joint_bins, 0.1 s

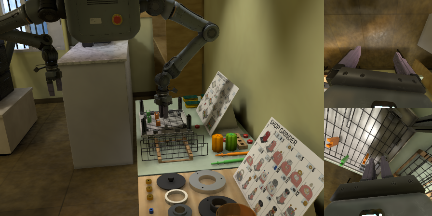R joints 17 66 -100 119 -13 -51 -23, 81 -280 94, -1 0 -100, -80 -60 0, 20. L joints 45 73 -80 131 -71 -31 36, 251 310 251, 0 0 -100, 96 -28 0, 94. Torso joints 616. Base. Camera -1559 19 742, 93 -16 -34, -19 -98 -4

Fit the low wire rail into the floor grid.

121 129 130 128 137 127 147 54 128 128 128 128 128 128 128 255 128 128 128 128
